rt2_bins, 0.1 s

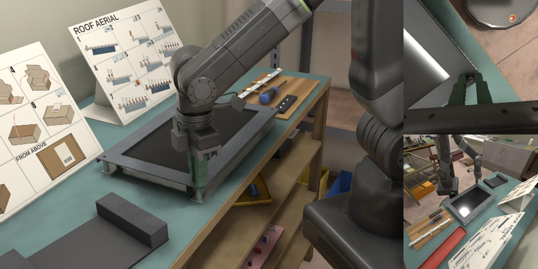R 199 353 59, 0 0 -100, -99 -10 0, 15. Base. Camera -507 599 549, 83 -30 -47, -36 -93 -4

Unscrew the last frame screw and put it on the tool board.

0 128 128 128 129 129 84 220 128 128 128
